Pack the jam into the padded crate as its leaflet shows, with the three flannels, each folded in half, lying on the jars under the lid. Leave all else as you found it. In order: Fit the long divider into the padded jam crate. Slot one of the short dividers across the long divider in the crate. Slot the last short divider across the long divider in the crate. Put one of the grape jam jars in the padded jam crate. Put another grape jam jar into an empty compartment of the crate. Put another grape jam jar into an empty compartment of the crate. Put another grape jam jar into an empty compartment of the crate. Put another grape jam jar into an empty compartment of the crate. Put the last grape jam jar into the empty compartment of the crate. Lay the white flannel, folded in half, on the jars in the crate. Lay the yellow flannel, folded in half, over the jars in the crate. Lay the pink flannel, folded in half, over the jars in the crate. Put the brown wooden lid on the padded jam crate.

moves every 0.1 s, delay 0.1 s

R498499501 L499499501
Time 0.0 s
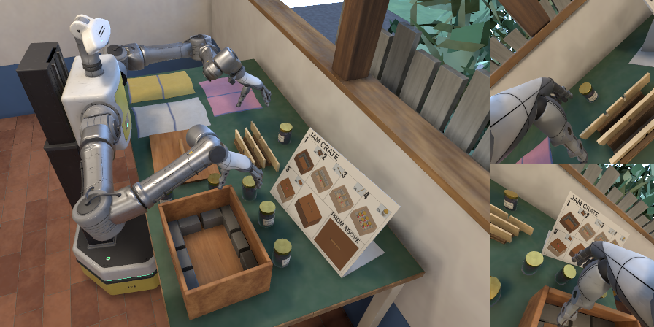C544 R505714452500600500598500518104t509490633i525612635m507613635r489613631e416684393 L519717569500600500402500482104t509510633i525388635m506387635r489387631e457689644

R498497500 L499497501
R499491500e502493500 L499491501e501493499
R499484500e502485500 L498484500e501486499
R498477501e502478500 L498477500e501479499
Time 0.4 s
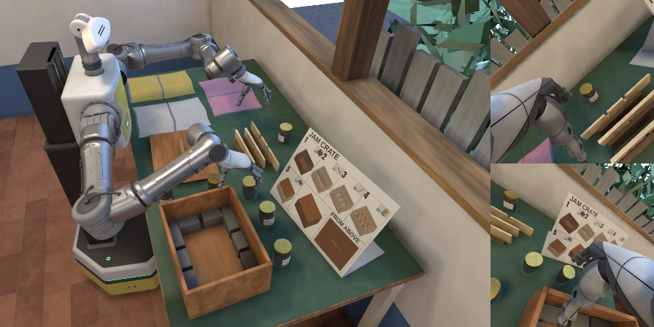C544 R505712452500600500598500518104t509490633i525612635m507613635r489613631e416683393 L519714569500600500402500482104t509510633i525388635m506387635r489387631e458688644

R498473501e502476501 L498473501e500475499
R498471501e502475501 L499471501e500475499
R498475500e502478501 L499475501e501477498
R499476500e502479500 L499477500e501479498
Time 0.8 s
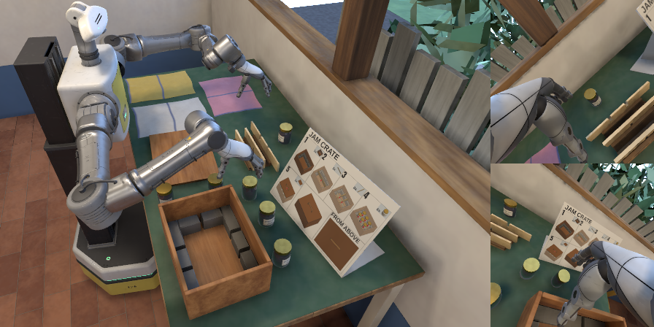C544 R504701452500600500598500518104t509490633i525612635m507613635r489613631e416673393 L519703569500600500402500482104t509510633i525388635m506387635r489387631e458678644

R499477500e502478501 L499477501e500478499
R498478501e501478500 L499479501e500480499
R498477501e501478500 L498477501e500479499
R498476501e502478500 L498477501e501478499
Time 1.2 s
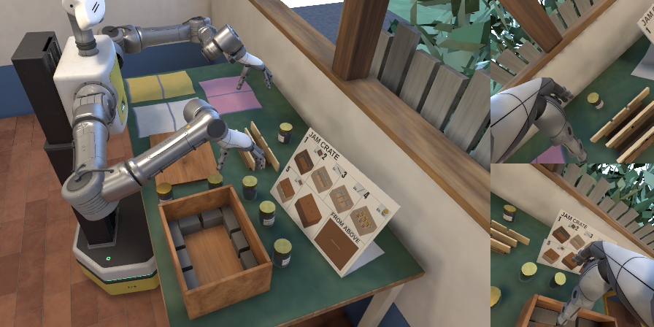C544 R504692452500600500598500518104t509490633i525612635m507613635r489613631e416664393 L519694569500600500402500482104t509510633i525388635m506387635r489387631e458669644

R498479501e501479500 L499479501e500479499
R498485501e501484500 L499485501e500483500
R499492500e501492500 L499492500
hold
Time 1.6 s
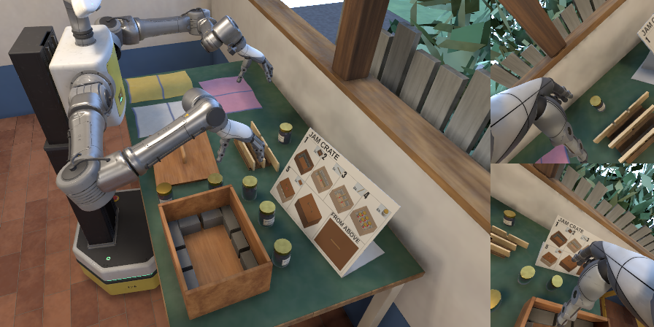C544 R504685452500600500598500518104t509490633i525612635m507613635r489613631e416655393 L519687569500600500402500482104t509510633i525388635m506387635r489387631e457660644

hold
hold
hold
hold
B499495500
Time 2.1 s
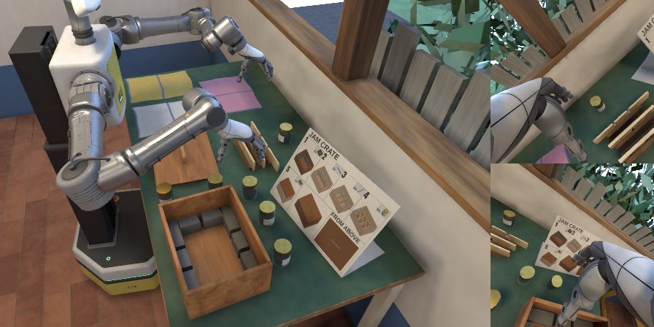C544 R505684452500600500598500518104t509490633i525612635m507613635r489613631e416655393 L519687569500600500402500482104t509510633i525388635m506387635r489387631e458659644

B497486500
B495474500
B493463500
R498500496 B491454501
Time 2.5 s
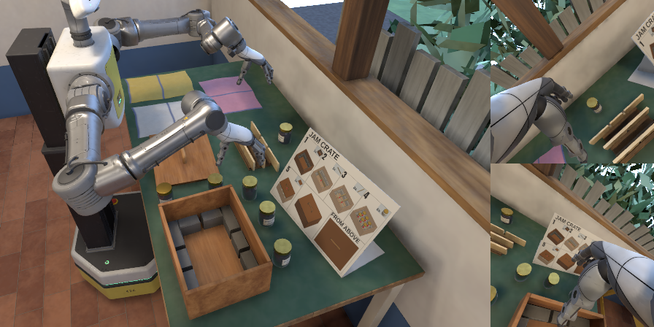C544 R504684445500600500598500518104t509490633i525612635m507613635r489613631e415655387 L519687562500600500402500482104t509510633i525388635m506387635r489387631e458659638

B489447501
B488442501
B488440501
B488441500
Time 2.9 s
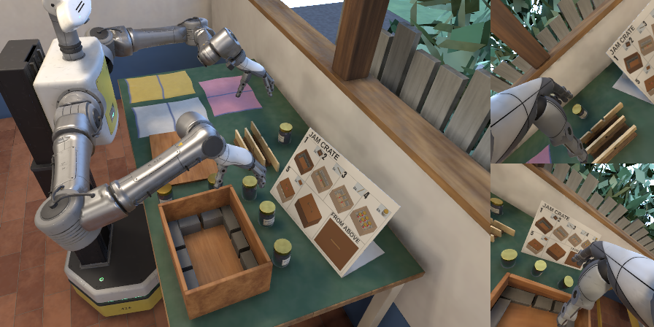C544 R504684421500600500598500518104t509490633i525612635m507613635r489613631e415655365 L518687539500600500402500482104t509510633i525388635m506387635r489387631e457659616

B489444500
B490449501
B491456501
B493466500
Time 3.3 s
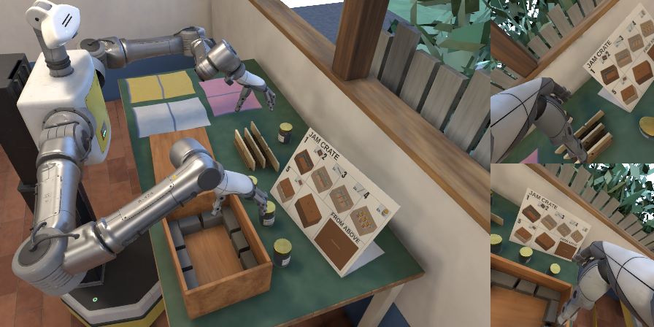C544 R504685398500600500598500518104t509490633i525612635m507613635r489613631e415654341 L518687515500600500402500482104t509510633i525388635m506387635r489387631e456659593

B496478500
hold
hold
hold
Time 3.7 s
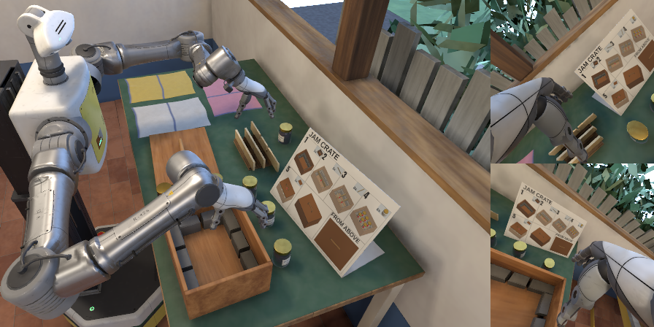C544 R504685390500600500598500518104t509490633i525612635m507613635r489613631e416654331 L518687507500600500402500482104t509510633i525388635m506387635r489387631e456659583

hold
L498498497
hold
hold
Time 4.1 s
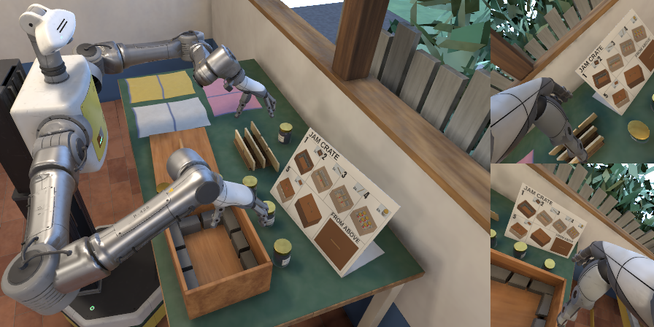C544 R504684390500600500598500518104t509490633i525612635m507613635r489613631e415654331 L518687508500600500402500482104t509510633i525388635m506387635r489387631e456659583

hold
R499499508t500501500i500499500m500499500r500499500 L498499506
R501501515t501504501i500495501m500495500r500495500 L498499510
R502501523500499500500t501508501i500492501m500492500r500492500 L498499515
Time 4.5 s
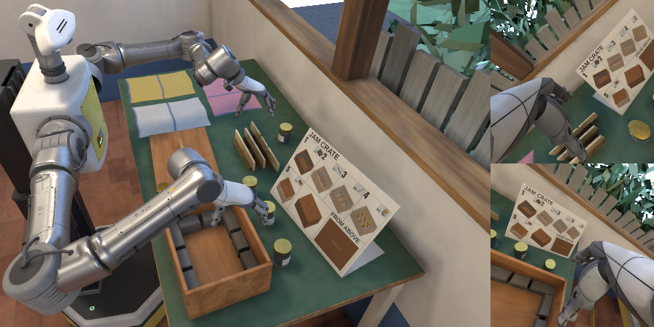C544 R504685392500600500598500518104t509491633i525611635m507612635r489612631e416654331 L518687509500600500402500481104t509510633i525388635m506387635r489387631e456659583

R503502531t502510500i500491500m500490500r500490500 L498499520
R505503539500499499500t502511500i500490500m500489500r500490500 L497499525500499500500
R506504544500498499500t502509500i500491500m500489500r500489500 L497500529
R506504546t501509500i500490500m500489500r500489500e546525524 L497499530500499500500
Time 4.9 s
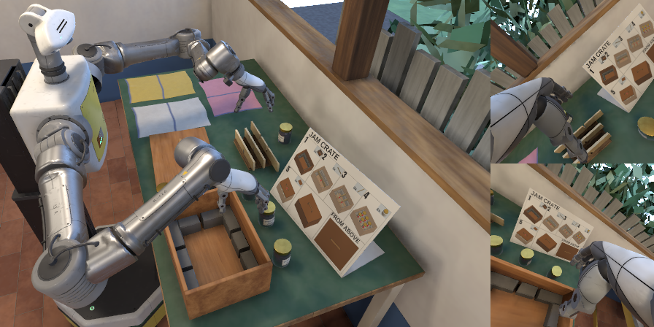C544 R507686406500600500598500520080t511503634i525599636m506599635r489600631e426656335 L517687518500600500402500481104t509510633i525388635m506387635r489387631e452660589

R505505547t502510500i500490500m500489500r500489500e545525526 L497499530
R505505547500499500500t502510500i500490499m500489500r500489500e544523529 L496499530500499500500
R506505547500498500500t502510500i500490500m500489500r500489500 L496499531
R506503547t502510500i500490500m500489500r500489500 L496498530
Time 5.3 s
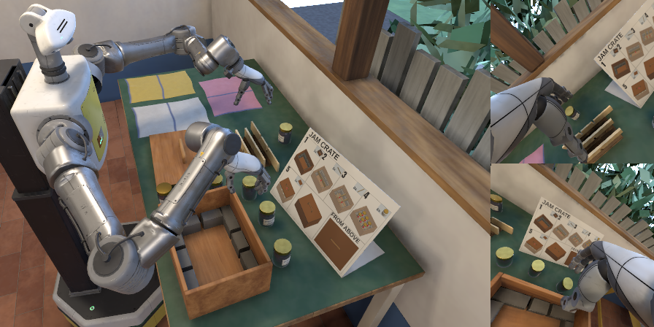C544 R510689425499600500598501521055t513515634i525586635m506585635r489586631e445665345 L517687530500600500402500480104t509510633i525388635m507387635r489387631e446660598

R506504547500498499500t502509500i500490500m500493500r500494500 L496500530500499500500
R506504547t501508500i500495500m500495500r500495500 L497499530
R506505546t500502500i500495500m500496500r500496500 L497499530e482498518
R506505546501499500500t500503500 L497499530500499500500
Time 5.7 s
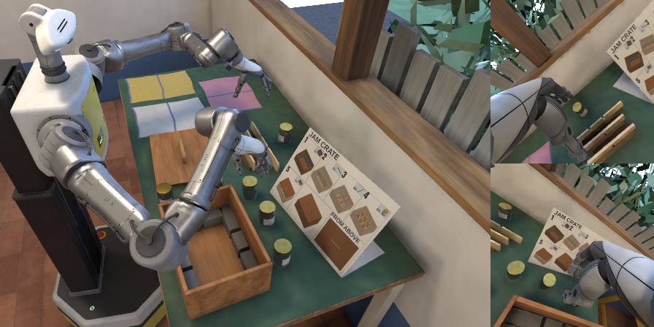C544 R514691445500600500597501523034t514525634i525576636m506576635r489577631e461669360 L516687543500600500402500479104t509510633i525388635m507387635r489387631e440660606

R506505546501498499500m500499500e526510540 L496499530
R506505546500498499500t501509498i500494498m500497499e525509543 L496500530
R506504546500498499500t500501500i500500499m500499500e522508541 L497500529
R506504546i500501500m500501500 L497499529500499500500
